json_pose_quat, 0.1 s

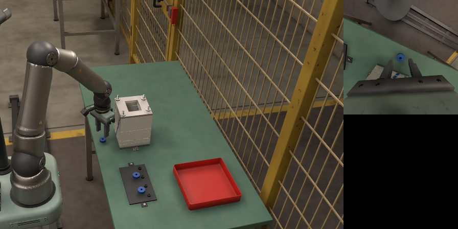R 347 252 61, 0 0 -100, -50 87 0, 42. Base. Camera 104 -1162 1281, 29 74 -61, 95 -30 10
{"arm": {"position": [0.347, 0.252, 0.061], "rotation": [0.001, 0.257, -0.966, 0.001], "gripper": 0.042}, "base": [0.000, 0.000, 0.000]}

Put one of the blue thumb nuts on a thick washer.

{"arm": {"position": [0.349, 0.251, 0.044], "rotation": [-0.001, 0.258, -0.966, 0.001]}}
